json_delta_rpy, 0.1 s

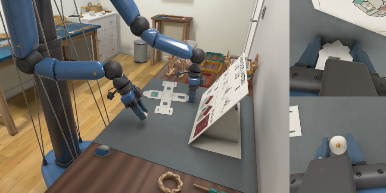R 465 -84 62, 53 14 -84, 27 -96 0, 36. L 602 236 12, 0 0 -100, 22 -98 0, 67. Base. Camera 755 -755 568, -34 80 -50, 92 40 2

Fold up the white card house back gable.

{"right": {"position": {"x": 1.0, "y": 22.9, "z": -0.3}, "rotation": {"roll": 0.1, "pitch": 0.1, "yaw": 1.5}, "grip": 0.36}, "left": {"position": {"x": -0.1, "y": -0.1, "z": -0.5}, "grip": 0.68}}
